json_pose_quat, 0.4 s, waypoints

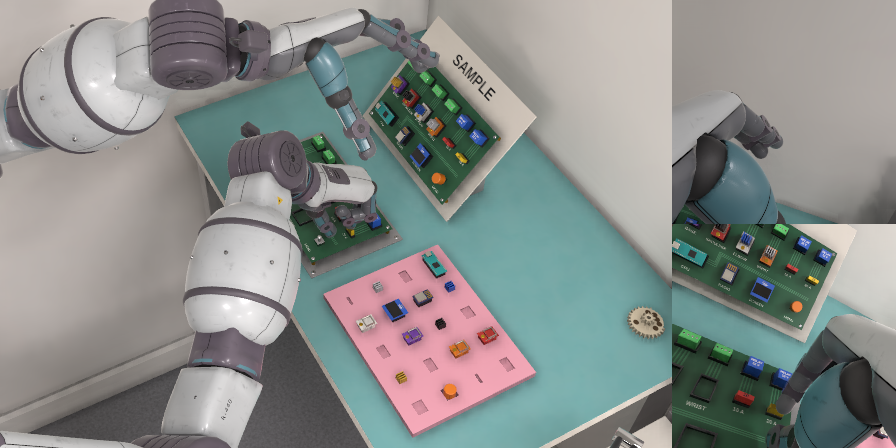R 780 -197 872, 5 3 -100, 83 -55 3, 5, tips 21 39 153, 24 74 154, 8 55 92. L 707 -325 1265, 21 -72 -66, -97 -10 -21, 119, tips 21 14 152, 30 -130 154, 6 -130 154. Base. Camera 35 -747 1988, 51 38 -77, 60 -80 0
{"right": {"position": [0.780, -0.197, 0.872], "rotation": [0.002, -0.880, -0.474, -0.031], "gripper": 0.005, "thumb": [0.021, 0.039, 0.153], "index": [0.024, 0.074, 0.154], "middle": [0.008, 0.055, 0.092]}, "left": {"position": [0.707, -0.325, 1.265], "rotation": [0.199, 0.647, -0.641, 0.362], "gripper": 0.119, "thumb": [0.021, 0.014, 0.152], "index": [0.030, -0.130, 0.154], "middle": [0.006, -0.130, 0.154]}, "base": [0.000, 0.000, 0.000]}

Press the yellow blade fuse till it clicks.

{"right": {"position": [0.778, -0.197, 0.877], "rotation": [0.010, -0.880, -0.474, -0.021], "gripper": 0.006, "thumb": [0.021, 0.040, 0.153], "index": [0.023, 0.079, 0.156]}, "left": {"position": [0.709, -0.326, 1.266], "rotation": [0.198, 0.647, -0.641, 0.362], "thumb": [0.021, 0.013, 0.152]}}
